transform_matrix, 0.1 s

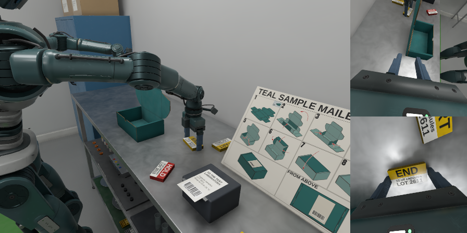R 579 -261 16, 0 0 -100, -18 -98 0, 95. L 522 192 189, 2 -74 -67, -100 -3 0, 36. Base. Camera 78 -884 474, 51 76 -40, 83 -56 -1
right matrix: 0.983 -0.184 -0.001 0.579 -0.184 -0.983 -0.002 -0.261 -0.001 0.003 -1.000 0.016; gripper: 0.095
left matrix: 0.019 -1.000 0.023 0.522 -0.667 -0.030 -0.744 0.192 0.745 -0.001 -0.667 0.189; gripper: 0.036
base: 0.000 0.000 0.000

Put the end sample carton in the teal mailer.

right matrix: 0.983 -0.183 0.000 0.579 -0.183 -0.983 -0.002 -0.261 0.000 0.002 -1.000 0.014; gripper: 0.092
left matrix: 0.019 -1.000 0.023 0.522 -0.667 -0.030 -0.745 0.192 0.745 -0.001 -0.667 0.189
